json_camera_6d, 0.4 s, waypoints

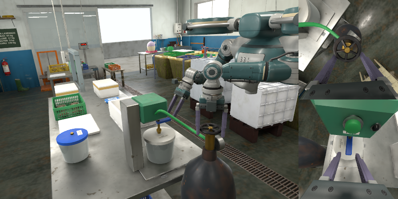R 118 71 1051, -45 89 5, -44 -27 86, 47. L 223 120 727, 6 94 32, 95 5 -31, 75. Camera 653, -6 -94 -32
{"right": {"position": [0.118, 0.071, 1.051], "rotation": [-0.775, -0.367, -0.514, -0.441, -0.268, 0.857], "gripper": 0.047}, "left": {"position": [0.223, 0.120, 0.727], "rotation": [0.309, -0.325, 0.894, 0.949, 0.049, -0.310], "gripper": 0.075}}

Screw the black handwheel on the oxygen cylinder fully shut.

{"right": {"position": [0.118, 0.071, 1.052], "rotation": [-0.775, -0.367, -0.514, -0.441, -0.268, 0.856], "gripper": 0.047}, "left": {"position": [0.218, 0.118, 0.734], "rotation": [0.612, -0.294, 0.734, 0.788, 0.152, -0.596], "gripper": 0.066}}
